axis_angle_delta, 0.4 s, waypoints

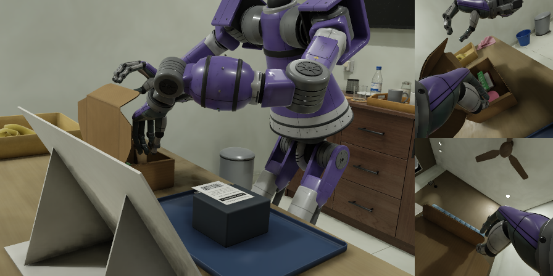R 514 -132 244, 91 3 -41, 41 -3 91, 26, tips 15 26 124, 21 67 125, 4 68 126, -13 68 122. L 525 61 113, -2 -2 -100, -5 100 -2, 0, tips 15 -41 123, 21 -54 126, 4 -55 125, -13 -57 123. Base. Camera 1023 987 417, -57 -79 -25, -82 57 4

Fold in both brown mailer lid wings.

right position: 1.0 -3.4 2.6; rotation: 0.13 0.99 0.07 26.0; gripper: 2.6; thumb: 0.0 0.0 0.0; index: 0.0 0.0 0.0
left position: 0.5 3.4 2.3; rotation: -0.45 0.42 0.79 24.0; gripper: 2.6; thumb: 0.1 1.5 0.2; index: 0.0 -1.3 0.0; middle: 0.0 -1.3 0.0; ring: 0.1 -1.0 -0.2
base: 0.0 0.0 0.0
